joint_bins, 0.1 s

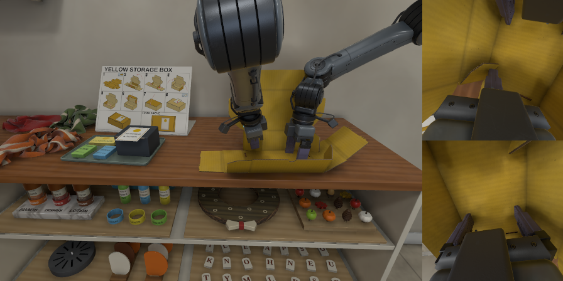R joints 39 18 -104 87 -49 -44 55, 228 -30 15, 0 6 -100, 100 3 0, 94. L joints -37 -7 -9 103 -1 -41 -84, 264 99 41, 42 -22 -88, -91 -13 -40, 0. Torso joints 696. Base. Camera -456 219 383, 91 4 -41, 4 -100 -1

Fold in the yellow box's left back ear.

128 128 128 128 128 128 128 255 128 128 128 128 128 128 128 1 128 128 128 128
